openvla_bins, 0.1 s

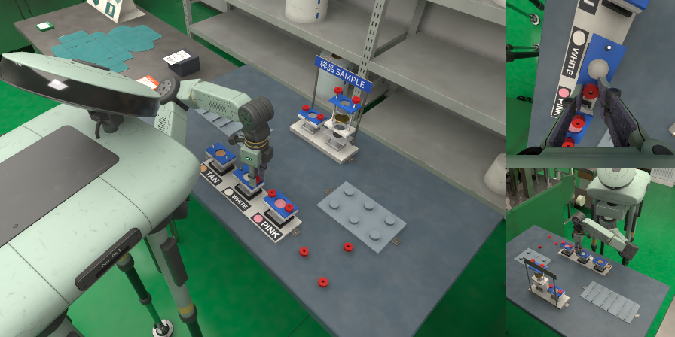R 8 28 1071, 0 68 73, 47 -65 60, 23. Base. Camera 899, 0 -68 -73

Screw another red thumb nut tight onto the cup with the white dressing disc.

128 128 128 128 128 128 29 128 128 128
